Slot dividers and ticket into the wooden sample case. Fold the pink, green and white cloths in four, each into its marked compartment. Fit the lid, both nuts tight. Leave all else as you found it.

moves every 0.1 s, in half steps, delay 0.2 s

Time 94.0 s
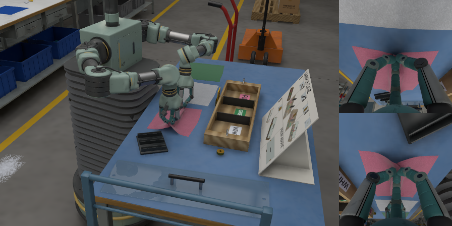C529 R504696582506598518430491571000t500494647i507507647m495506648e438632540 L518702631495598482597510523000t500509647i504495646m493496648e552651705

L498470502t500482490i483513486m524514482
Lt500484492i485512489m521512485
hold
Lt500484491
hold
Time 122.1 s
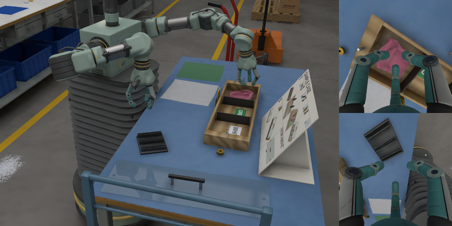C529 R477665565500600500430500571055t500464647i531518647m469518647e411615539 L600682655524596512569492428030t500523647i520489647m480489647e550619708

R499492513 B475532565
B473535570
B472535572
B474533569
B477529561
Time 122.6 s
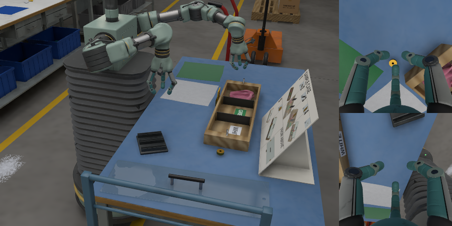C529 R496664599500600500416500554055t500464647i531518647m469518647e436615556 L598682712521596516583492444030t500523647i520489647m480489647e539619749

B482524549
B487517535
L499498494500500500500 B494509518
hold
hold
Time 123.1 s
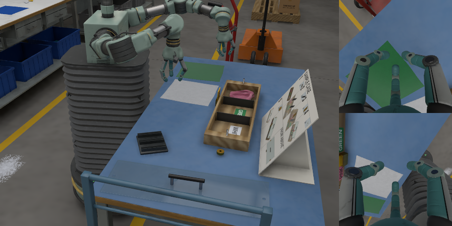C529 R506664629500600500407500538055t500464647i531518647m469518647e457615578 L585682759518597519591491460030t500523647i520489647m480489647e518619788

hold
hold
hold
hold
hold
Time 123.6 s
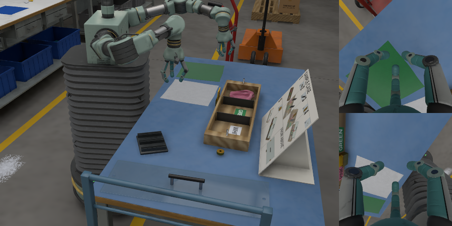C529 R506665627500600500408500538055t500464647i531518647m469518647e457615577 L586682757517596520591492460030t500523647i520489647m480489647e518619788

hold
hold
hold
hold
R504502520500502500500t500499500i501500500m499501500 L483504508495492503500t500501500i501499500m498499500
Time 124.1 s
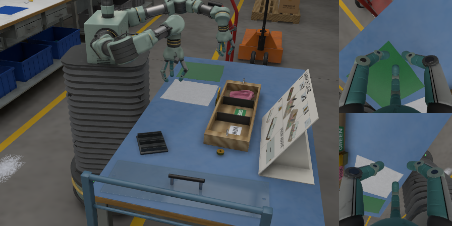C529 R506665627500600500408500538055t500464647i531518647m469518647e457615578 L586682757517596520591491460030t500523647i520489647m480489647e518619788

R513508538502504500500i502501500 L468510513487480507500t500510500i509495500m491495500
R526518572504508499500 L442524523476462511500t500514500i512493500m488493500
R538526600506510499500t500499500 L419536534467446516500
R548534623506514499500 L400546540458434522500
R553538636508514498500 L391548545454428524500
R553540640508516498500 L398544541458432524500
